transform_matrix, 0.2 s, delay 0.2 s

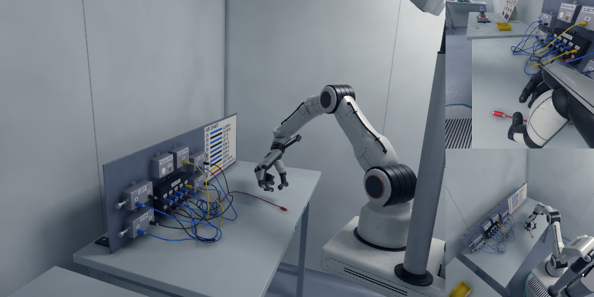R 528 -128 914, -45 19 -87, 35 94 2, 12, tips 25 43 154, 25 90 156, 9 61 105, -14 57 94, -31 56 85. Base. Camera -176 1068 1471, 62 -74 -26, -76 -64 1
matrix: -0.820 0.353 -0.450 0.528 0.297 0.935 0.192 -0.128 0.488 0.024 -0.872 0.914; gripper: 0.012; thumb: 0.025 0.043 0.154; index: 0.025 0.090 0.156; middle: 0.009 0.061 0.105; ring: -0.014 0.057 0.094; little: -0.031 0.056 0.085
base: 0.000 0.000 0.000

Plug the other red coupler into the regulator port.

matrix: -0.821 0.321 -0.473 0.520 0.276 0.947 0.163 -0.123 0.501 0.003 -0.866 0.887; thumb: 0.024 0.042 0.155; little: -0.030 0.056 0.085
